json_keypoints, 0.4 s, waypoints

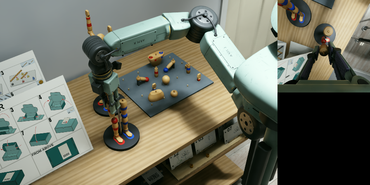R 625 291 196, 4 -10 -99, -94 -35 0, 27. Base. Camera -206 700 1058, 63 -40 -66, -57 -82 -5
{"arm": {"points": [620.0, 302.7, 315.3, 646.5, 298.9, 196.0, 602.8, 282.4, 196.0]}, "base": [0.0, 0.0, 0.000]}

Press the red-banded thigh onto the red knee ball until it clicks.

{"arm": {"points": [622.3, 298.3, 310.4, 636.6, 289.9, 191.1, 617.9, 282.9, 191.0]}}
